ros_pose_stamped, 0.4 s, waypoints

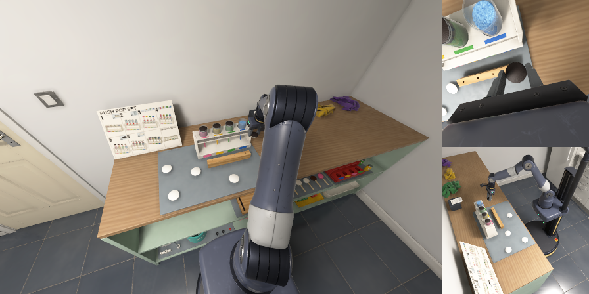R 590 -234 189, 26 0 -96, 1 -100 0, 44. Base. Head -17 46. Camera 19 130 744, 67 -20 -72, -28 -96 0
pose: {position: {x: 0.5900, y: -0.2337, z: 0.1891}, orientation: {x: -0.991, y: -0.007, z: -0.133, w: 0.000}}
gripper: {position: 0.0441}
base: {forward: 0.0000, left: 0.0000, turn_left: 0.000}
head: {pan: -0.289, tilt: 0.797}

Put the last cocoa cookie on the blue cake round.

pose: {position: {x: 0.6637, y: -0.2166, z: 0.2458}, orientation: {x: -0.991, y: -0.007, z: -0.133, w: 0.001}}
gripper: {position: 0.0416}
base: {forward: 0.0000, left: -0.0001, turn_left: 0.000}
